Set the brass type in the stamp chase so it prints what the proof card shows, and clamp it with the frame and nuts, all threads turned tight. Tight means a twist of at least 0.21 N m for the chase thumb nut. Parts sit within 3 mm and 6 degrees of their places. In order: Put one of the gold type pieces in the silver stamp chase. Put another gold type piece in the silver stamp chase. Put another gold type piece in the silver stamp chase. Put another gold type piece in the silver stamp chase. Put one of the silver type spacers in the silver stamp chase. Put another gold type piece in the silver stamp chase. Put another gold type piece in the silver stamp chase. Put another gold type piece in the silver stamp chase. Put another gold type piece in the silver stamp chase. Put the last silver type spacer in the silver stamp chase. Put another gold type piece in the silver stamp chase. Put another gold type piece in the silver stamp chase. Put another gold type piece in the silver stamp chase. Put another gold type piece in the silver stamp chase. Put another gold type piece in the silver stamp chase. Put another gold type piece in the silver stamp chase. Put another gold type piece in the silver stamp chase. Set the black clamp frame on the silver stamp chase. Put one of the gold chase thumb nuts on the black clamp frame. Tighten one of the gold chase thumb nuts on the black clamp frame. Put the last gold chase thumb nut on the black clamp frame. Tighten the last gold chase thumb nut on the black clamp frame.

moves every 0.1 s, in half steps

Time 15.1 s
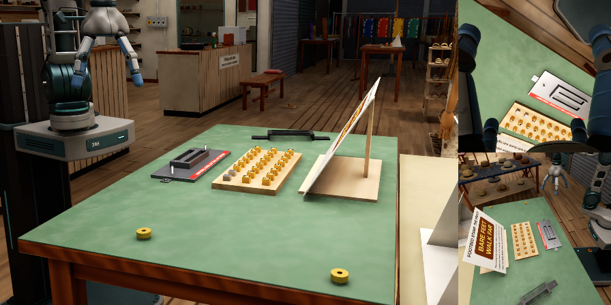C516 R428533533500600500553500585161t500407658i593500658m500593658r407500658e385477589

hold
Ri503500499r497500499
Ri511500495r489500495
Ri518500490r482500490
Ri521500487r479500487
hold
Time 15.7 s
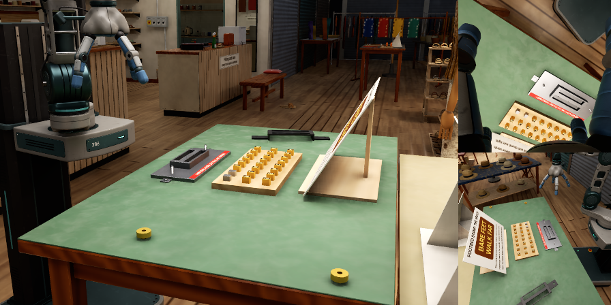C516 R428533533500600500553500585161t500407658i611500648m500593658r389500648e385477589

Ri513500491r487500491
Ri508500494r492500494
Ri507500494r493500494
Rt500501500m500499500
R503502511500504500500t500512500m500488500
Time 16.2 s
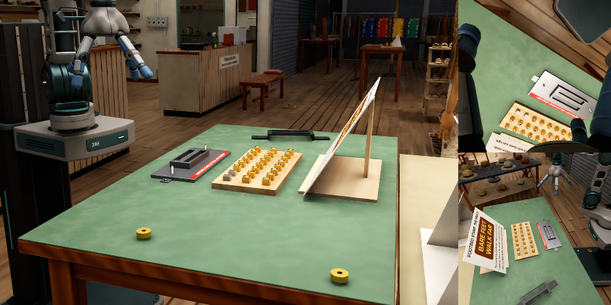C516 R428533533500600500554500584161t500408658i623500639m500592658r377500639e385477589

R508506529500510500500
R514512556500518500500t500511499m500489499
R518518579500526500500t500510499m500490499
R522522594500532500500t500511500m500489500
R526524599500534500500t500513500m500488500
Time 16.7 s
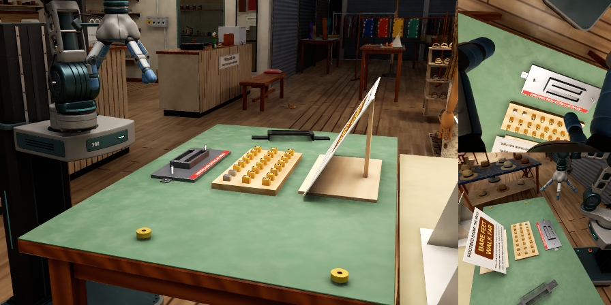C516 R433537552501600500571500571128t500427657i624500639m500574658r376500639e381478600

R526524602501534501500t500513500m500488500
R526526605501534501500t500512500m500488500
R526526605501534501500t500512500m500488500
R527524604501534501500t500512500m500488500
R527524604501534501500t500512500m500488500
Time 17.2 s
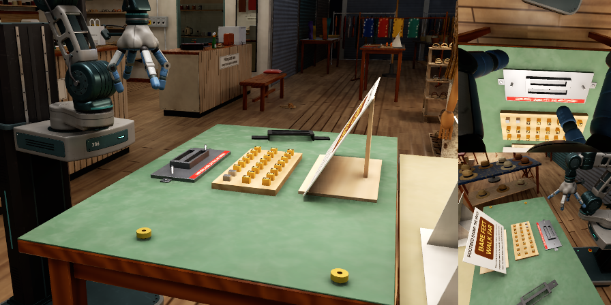C516 R440544579500600500590500545091t500447657i624500639m500557658r376500639e375483610

R527524604500536500500t500512500m500488500
R526524605501534499500t500512500m500488500
R519518583503526500500t500512500m500488500e506512535
R510508542503514500500t500512500m500488500e508504527
Rt500512500m500487500e506500514
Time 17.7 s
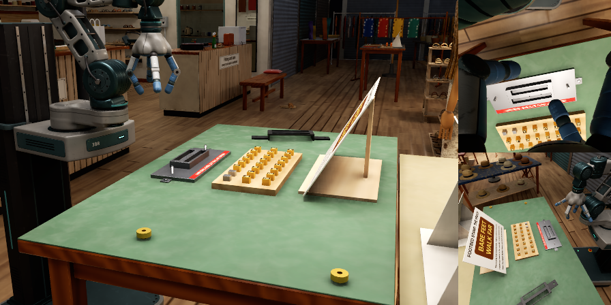C516 R444549598500600500597500523055t500465658i624500639m500540658r376500639e374487616

Rt500512500m500487500
Rt500507500m500487500
Rt500505500m500492500
Rt500503500m500494500
Rt500504499m500495498
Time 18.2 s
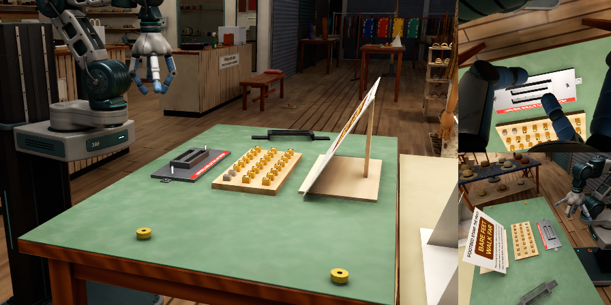C516 R444549598500600500597500523031t500476658i624500639m500525658r376500639e375487616

R502500504t500501500m500498500
R504504520500506500500t500506497i499500501m500490496r501500501
R509508541500514500500t500499500i500500499m500501500r500500499
R517514567500522500500t500499501m500501501
R524520587500528500500i501500499r499500499
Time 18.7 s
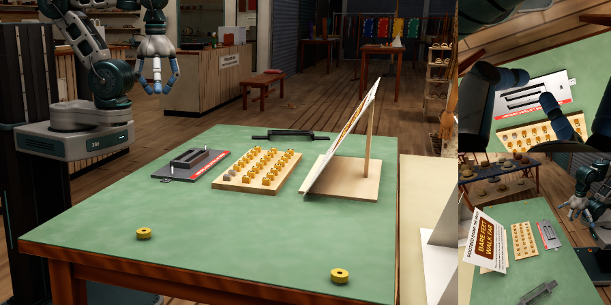C516 R447551608500600500599500511026t500477657i623500638m500522657r377500638e375488618

R524522595500532500500
R521522593501530501500
R517516570500524500500
R511512548500516500500
R505506524
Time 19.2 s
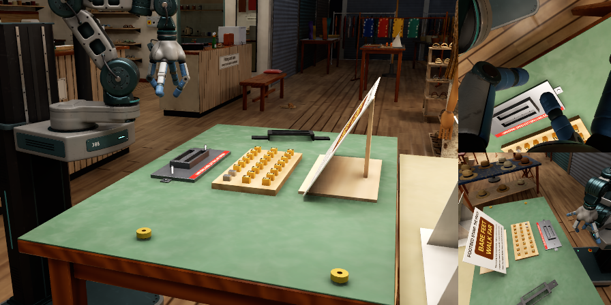C516 R452555627499600499599500490028t500477658i624500638m500523658r376500638e380487621

R502500507503502500500
hold
hold
hold
B502500496
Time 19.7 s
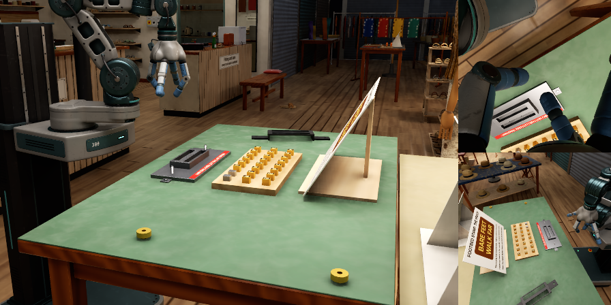C516 R452555627500600500599500489028t500477658i624500638m500523658r376500638e380487622

B508500483
B516499464
B523499448
R501502496 B527498440
B528498438
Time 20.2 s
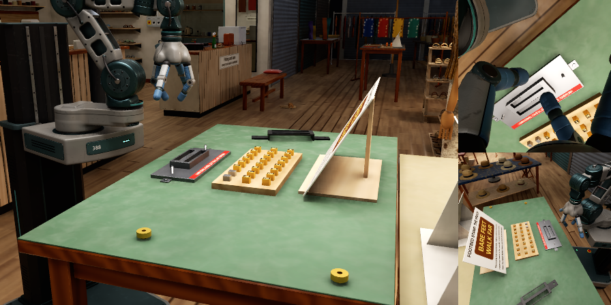C516 R458555605500600500596500473028t500477658i624500638m500523658r376500638e386487614

B527499442
B523499453
B516499466
B508500484
R499498504 B509500505
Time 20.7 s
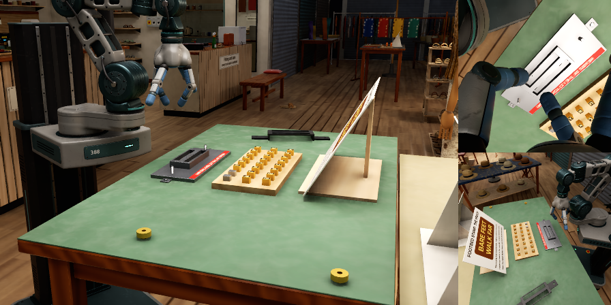C516 R460555587500600500592501460028t500477658i624500638m500523658r376500638e390487604

B519500521
B528501530
B527501529
B516500517
hold
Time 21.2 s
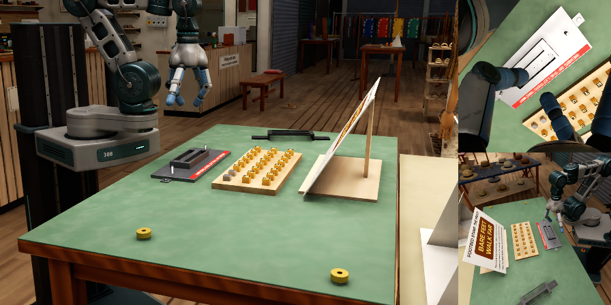C516 R471555587499600500595501468028t500477658i624500638m500523658r376500638e399487597

hold
hold
hold
hold
hold
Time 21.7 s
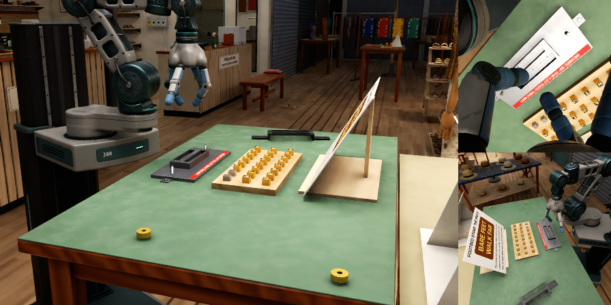C516 R470555586500600500595500468028t500477658i624500638m500523658r376500638e399487597

R518508492
R539516484
R564528475
R581534468
R592540465
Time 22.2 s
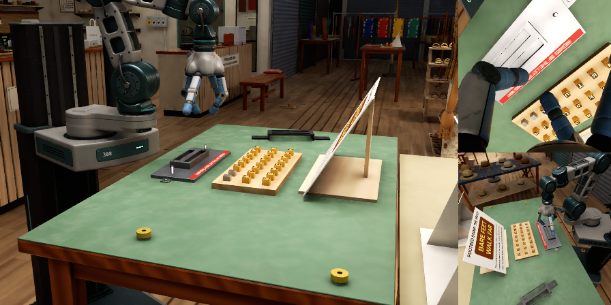C516 R484561581499600501595502468028t500477658i624500638m500523658r376500638e414480595

R597542462
R599542460
R599542460
R599542460498502496500
R599542460
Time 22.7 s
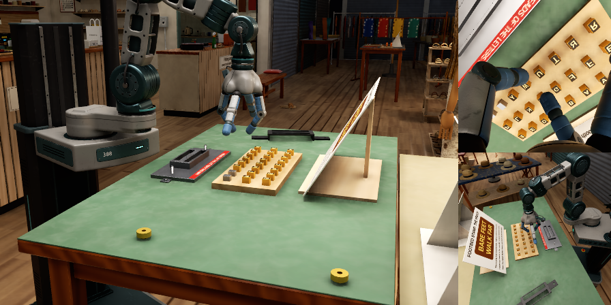C516 R510573570499600501594502467028t500477658i624500638m500523658r376500638e444478587

R599540460
R599540460
R588538464
R572534471
R547534481
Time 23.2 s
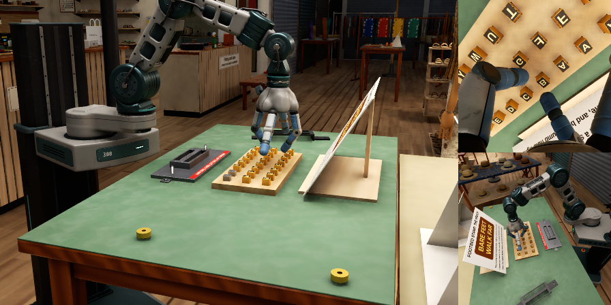C516 R532583561499600500594501467028t500477658i624500638m500523658r376500638e468488580

R527532492
R511520497
hold
hold
hold
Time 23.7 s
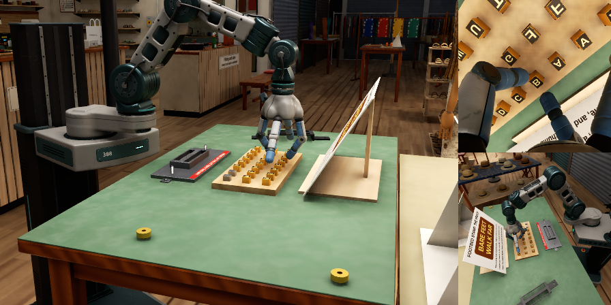C516 R534586561500600500594500467028t500477658i624500638m500523658r376500638e471490579

R503510500t500503499i498500501m500496499r502500501
R504522501i496500504r504500504
R504524501i499500501r501500501
R501520501t500500501i502500499m500501500r498500499
Rt500499500m500501500
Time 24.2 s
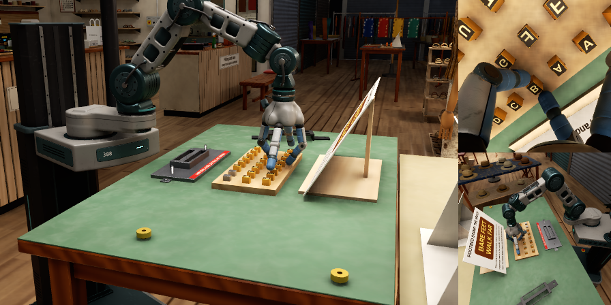C516 R535591561500600500594500467023t500479657i623500639m500521657r377500639e473492578

R500504500t500499500
hold
Rt500504500m500496500
hold
Rt500504500
Rt500505500m500496500
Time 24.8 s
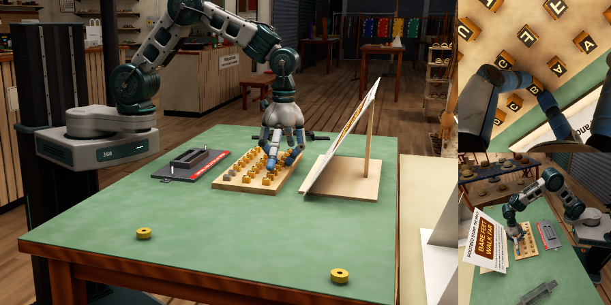C516 R535591561500600500594500467017t500482657i624500638m500518657r376500638e474492578

Rt500501500m500496500
Rm500499499
Rt500501499i498500502m500497498r502500502
Rt500504498i497500503m500496498r503500503
R499490499t500504499
R499474499t500503499i497500502r503500502
R496460499
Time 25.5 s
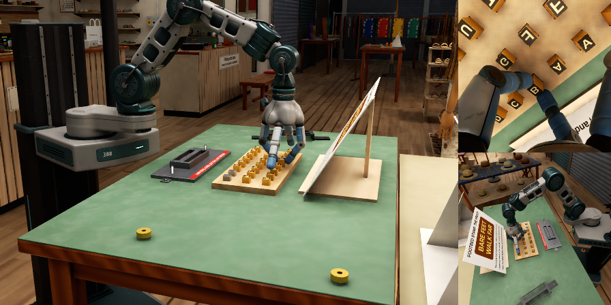C516 R535589561500600500594500467015t500484658i621500641m500517658r379500641e473491579

R489450500i498500501r502500501
R472456501i496500503r504500503
R449472502
R425486502
R405494503
